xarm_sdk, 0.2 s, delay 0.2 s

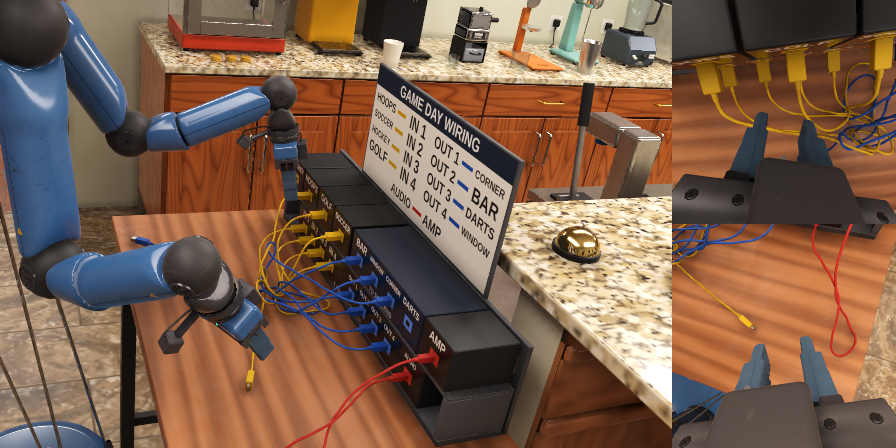R 379 -436 993, 52 28 -81, 45 -89 -2, 34. L 610 92 989, 21 -8 -98, -31 -95 1, 34. Base. Camera 80 -1300 1662, 38 81 -44, 92 -36 14
right.set_servo_cartesian([379.4, -436.4, 993.4, -178.5, -36.1, 26.0])
right.set_gripper_position(306)
left.set_servo_cartesian([610.1, 91.5, 989.1, 179.3, -12.8, -18.2])
left.set_gripper_position(306)
base.move(0.0, 0.0, 0.0)

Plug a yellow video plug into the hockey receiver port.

right.set_servo_cartesian([379.4, -436.2, 993.4, -178.5, -36.1, 26.0])
left.set_servo_cartesian([576.4, 29.5, 996.2, 178.5, -16.8, -33.6])
base.move(0.2, 0.0, 0.0)
